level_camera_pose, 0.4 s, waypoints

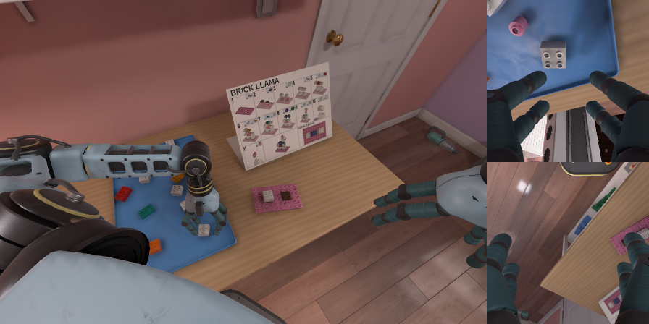R 288 322 118, 0 100 0, -88 0 48, 112, tips 19 -66 131, 19 66 131, -19 66 131, -19 -66 131. L -103 565 216, 1 95 -32, 100 -1 1, 43, tips 19 30 131, 19 -30 131, -19 -29 131, -19 29 131. Base. Camera 642, 0 79 62, 100 0 0
R572580280500600500412500548112t500500500i500500500m500500500r500500500 L474641304501595468600499501043t500500500i500500500m500500500r500500500 B500500500

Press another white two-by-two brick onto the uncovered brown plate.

R572581280500600500412500548112 L470644302500594466600500500043
